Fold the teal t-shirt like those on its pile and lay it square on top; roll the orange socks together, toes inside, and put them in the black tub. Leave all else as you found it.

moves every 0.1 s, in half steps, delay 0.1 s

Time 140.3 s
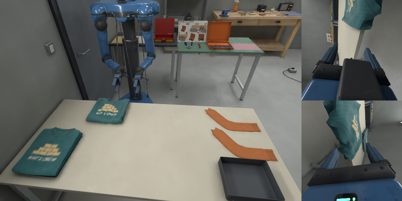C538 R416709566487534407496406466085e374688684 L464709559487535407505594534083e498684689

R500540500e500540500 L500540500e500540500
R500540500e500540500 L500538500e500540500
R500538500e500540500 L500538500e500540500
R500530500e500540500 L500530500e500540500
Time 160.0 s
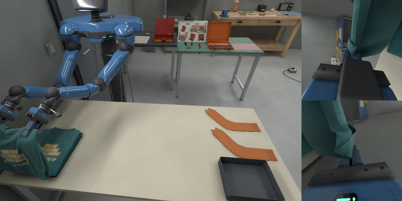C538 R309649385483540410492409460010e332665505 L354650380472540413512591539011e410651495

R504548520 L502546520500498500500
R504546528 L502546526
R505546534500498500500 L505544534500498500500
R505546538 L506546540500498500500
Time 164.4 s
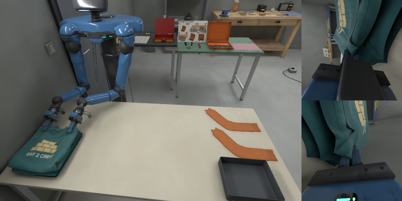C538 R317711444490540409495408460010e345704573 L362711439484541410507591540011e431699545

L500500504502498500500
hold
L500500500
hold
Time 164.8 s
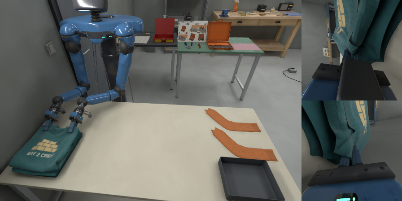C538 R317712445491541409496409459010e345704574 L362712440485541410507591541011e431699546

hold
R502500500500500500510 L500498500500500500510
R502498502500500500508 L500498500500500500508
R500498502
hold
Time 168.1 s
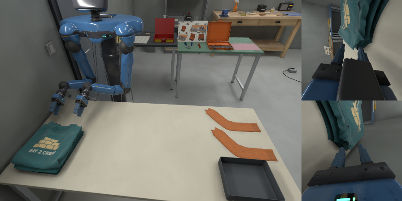C538 R321697475491541409496409460042e354701598 L367697470484541410507591541043e441702559

R500454500e500460498 L500454500e498458500
R500456500e500460498 L500456500e500458500
R500466500e500458502 L500466500e502460502
R500484500e500474504 L500482500e504476502
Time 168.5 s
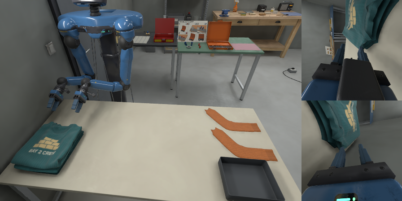C538 R321687475491541409496409460042e354692598 L366687469484541410507591541043e441693558

hold
hold
hold
hold
hold
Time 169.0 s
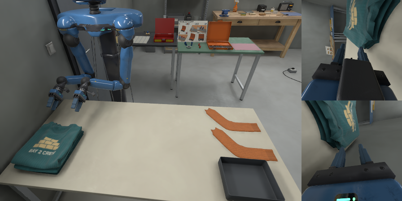C538 R321686475491541409496409460042e354689598 L366686469484541410507591541043e441690559

B500501500
B500504500
B499508500
B498512500
B497516501
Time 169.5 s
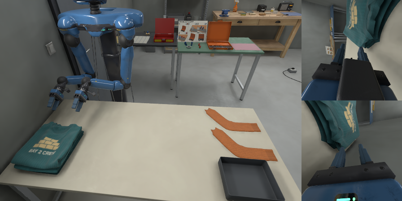C538 R323686474491541409496409460042e356689598 L368686469484541410507591541043e443690558

B497519501
B496522500
B496526500
B495529501
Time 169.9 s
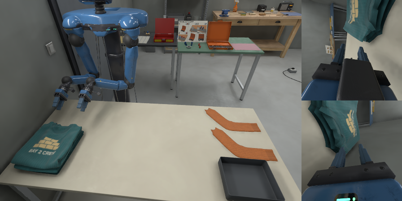C538 R333686475491541409496409460042e364689599 L378686470484541410507591541043e451690559

B495532501
B494535501
B494538501
R502498500 B493541501
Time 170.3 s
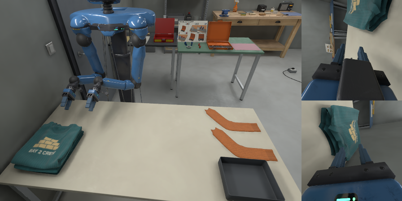C538 R348686475491541409496409460042e378689599 L393686470485541410507591541043e465690560

B493544501
B493547501
B493548501
B492550501
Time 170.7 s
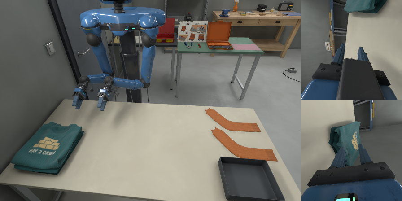C538 R369686476492541409496409460042e397689600 L414686471485541410507591541043e485690561

B491553501
L500500502 B491555501
B491557502
B490558502
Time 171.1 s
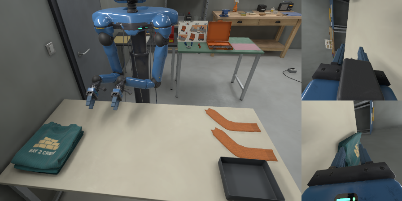C538 R393686477492541409496409460042e421689601 L438686472485541410507591541043e508690562

B490559501
B490560501
B490561501
B490562502
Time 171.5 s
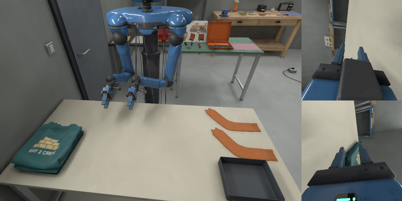C538 R420686478492541409496409459042e447689602 L465686474486541410506591541043e535690563

B490562502
B490563501
B490563501
B490563502
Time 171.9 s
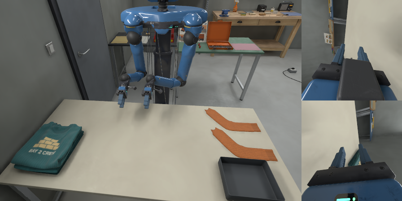C538 R449686479493541409497409459042e475689603 L494686475486541410506591541043e563690565

B490562502
B490561501
B490561501
B490560502
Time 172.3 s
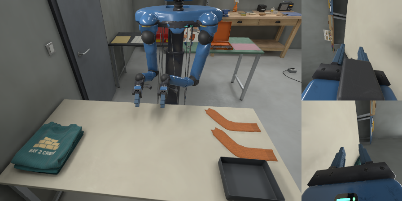C538 R477686480493541409497409459042e503689605 L522686476486541410506591541043e591690567

B491559502
B491557501
B491555501
B491553501
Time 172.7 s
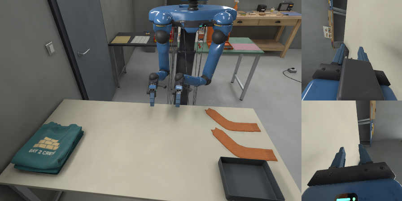C538 R504686482493541409497409459042e529689606 L549686478487541410506591541043e617690569

B492551501
B492549501
B492547502
B493545501
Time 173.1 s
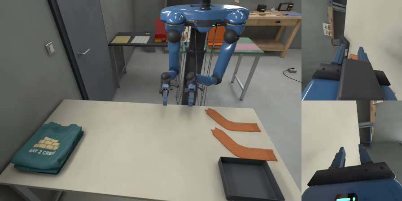C538 R527686483494541409497409459042e552689607 L572686479487541410506591541043e641690571

B493543501
B494540501
B494536501
B495533501
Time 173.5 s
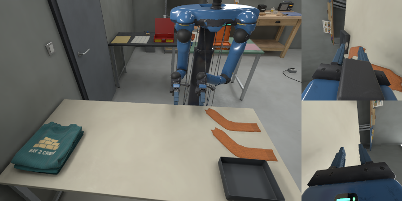C538 R546686484494541409497409459042e571689609 L591686481487541410505591541043e660690572

B495530501
B496527500
B496523500
B497520501
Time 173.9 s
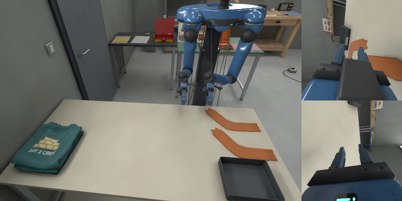C538 R559686485494541409497409459042e585689609 L604686482488541410505591541043e674690573

B497517501
B498513500
B498509500
B499506500
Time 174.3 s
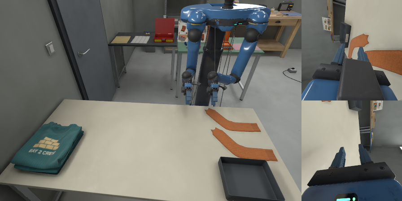C538 R566686485494541409497409459042e593689610 L611686482488541410505591541043e681690574

hold
hold
hold
R506500496504498500500 L508500492502496504500
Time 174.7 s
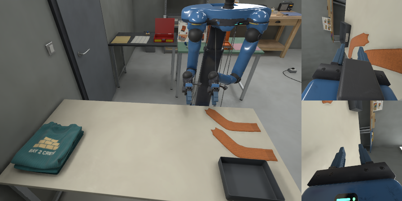C538 R567686485494541409497409459042e594689610 L612686482488541410505591541043e683690574

R512500491508496502500 L519500483504492508500
R515500487510496503500 L527500477506490510500
R519500485510494504500 L529500473507490512500
R521500483512494503500 L531500470507488514500
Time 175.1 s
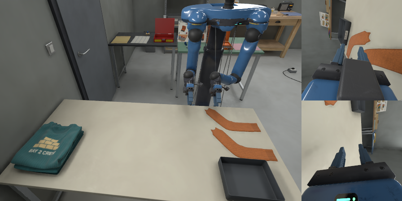C538 R569686483496546411500411454042e592690607 L616686478491544411498590544043e683690573

R523502483514494503500 L534500466509486516500
R523504483516492503500 L538500464511484517500
R525504481518492503503 L542500460511482517500
R527504479518492503500 L544500458511482519500
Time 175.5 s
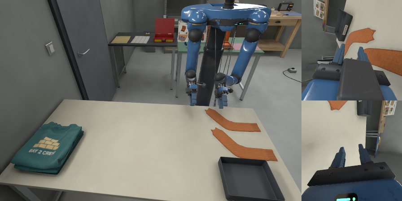C538 R574687479499555417505417445042e589691599 L624686471495549413481585549043e682690570

R529506479518490505500 L546502456511480519500
R531508478520490505500 L548502454511480521500
R531508476522490505500 L548502450513480521500
R531510476522490505500 L549504447513478523500
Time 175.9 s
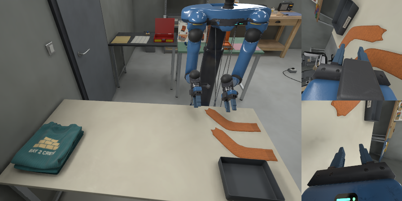C538 R581688474503567426512426434045e587691587 L634687460499556417461576552043e681689565

R531512476522490505500 L549504447513476523500
R533512478522488505500 L551504447513476523500
R533512478524488505503 L551504445513476525500
R533512478524488505500 L551506445515476525500
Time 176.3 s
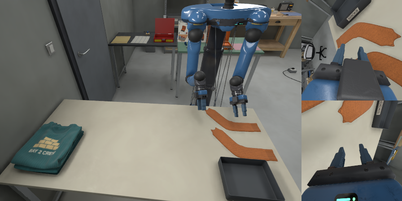C538 R588691469505579439520439423045e587690573 L645688448502565424439561550043e680687556

R531514478522490505500 L549506445515478525500
R531516480522490505500 L549508443513478523500
R531518482522490505500 L549508443513476523500
R529520483520490505500 L547508446513478523500
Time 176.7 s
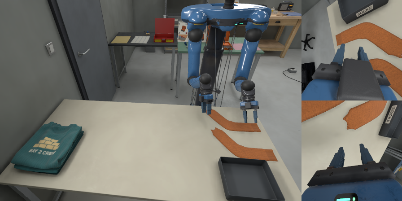C538 R595695464506589454529454416048e588686560 L656690435502573432421543544043e680682544

R529524483520490505500 L545512448513480521500
R527526483520490505500 L544520450511482519500
R527528485518490503503 L542526450511482519500
R525530487518492503500 L540532452511484517500
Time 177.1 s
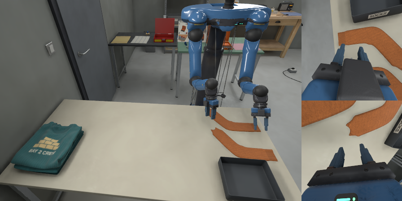C538 R601700460506595469537469412048e591682550 L666694424499580439409525534043e683677533

R523530487516492503500 L538534452509484518500
R521528487516492503500 L534538456507484516500
R519528489514492503500 L532540460507486514500
R518526491514494503500 L530540462507488514500
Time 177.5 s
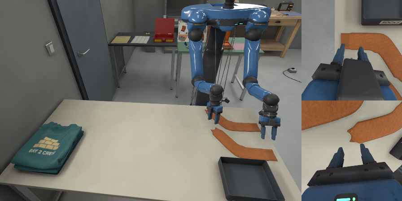C538 R606707457505598482543482412051e593678543 L674702413496583445403511524043e686671524

R516524491512494503500 L526536465507488514500
R516522491510494504500 L524534469507490512500
R514522493510496502500 L521530473506492510500
R512518493510496502500 L517526477504492508500
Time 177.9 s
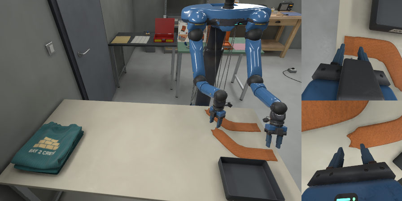C538 R610713455503600492547491412051e596674538 L680710406492586449401500516043e690664516

R508514498508496502500 L515520481502492506500
R504508500 L509512490502496504500
R502502500
hold
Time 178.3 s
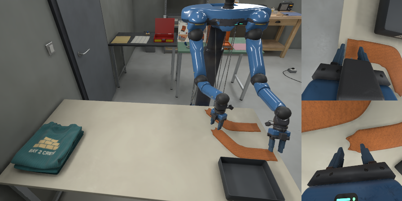C538 R611716455502600496549496413051e597672534 L682714402491587451401496511043e691658511

hold
R500508502 L500508500
R500518502 L500516498
R500526500 L500522496
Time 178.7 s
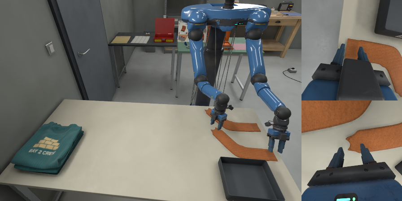C538 R611717455502600496549496413051e597672534 L682716402491587451401496511043e691658511

R500528500 L502526494
R500526502 L502524496
R500520502 L502518498
R502510500
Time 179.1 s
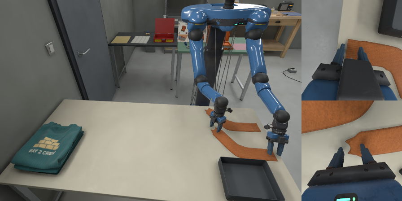C538 R611723455502600496549496413051e597673535 L682721401491587451401496511043e691655508

L500500500
R500498500
hold
hold
R500502500 L500500498
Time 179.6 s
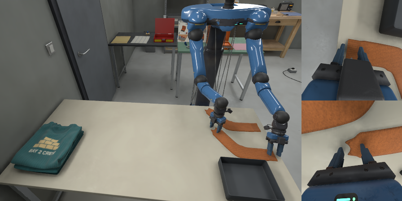C538 R611723455502600496549495413051e597673536 L683722401491587451401496511043e691654508

R500504500 L500502498
hold
R500502500
hold
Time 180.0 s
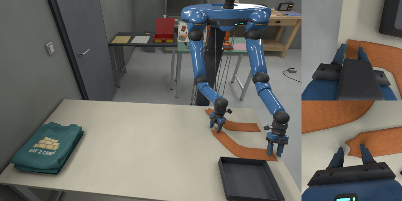C538 R611724455502600496549496413051e597673536 L682722400491587451401496511043e691653507

R500502500500498500493 L500502500500500500493
R502502498 L498502500
R504500496500500500486 L494500500500500500487
R504498496 L494498500
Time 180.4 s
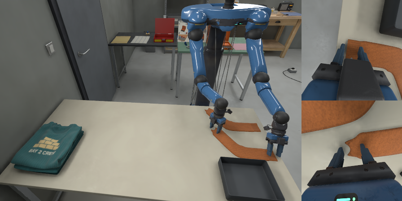C538 R612725454502600496550496413051e597672535 L682722400491587451401496511037e691653507

R504498494500500500481 L494498502500500500494
R504500494 L494498500
R504502496500500500490 L494502500500500500494
R502504496500500500490 L496500500
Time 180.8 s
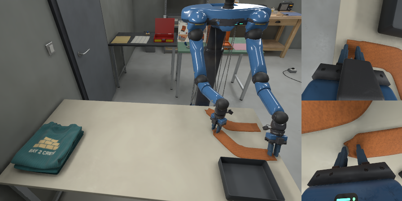C538 R612725453502600496550496413023e597671534 L681722401491587451401496511019e691653507

R502502494500500500494 L496500500500500500493
R504502494 L494500500
R504502494500500500494 L494502500500500500496
R504504494 L494502500
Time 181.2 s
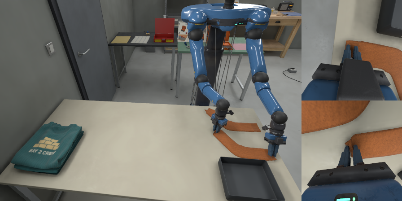C538 R613725452502600496550495413008e598670533 L680722401491587451401496512005e690653507

R504504494500500500495 L494500500500500500495
R504504494 L494502500
R502504496 L494502500
hold
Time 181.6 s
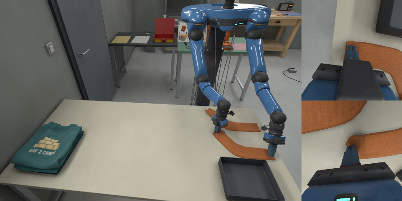C538 R614725450502600496550495413003e598669531 L678723401491587451401496511001e690653507

R500504498 L498502498
hold
hold
hold
R500496502 L500494500
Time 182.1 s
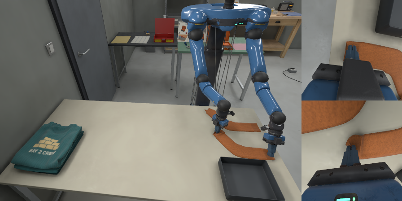C538 R614725450502600496550495413003e598669531 L678723401491587451401496511001e689652507

R500488504498500500500 L500486502
R502480504 L500478506500498502500
R502472504498500498500 L498472508
R502470504498500498500 L498470506
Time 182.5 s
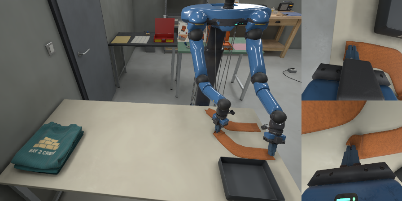C538 R614723450502600495550495413003e598670532 L678720401491587451401496511001e689655509

R500472506498502498500 L498474506
R502476504 L498476504
R502482502498500500500 L498482504
L500490502
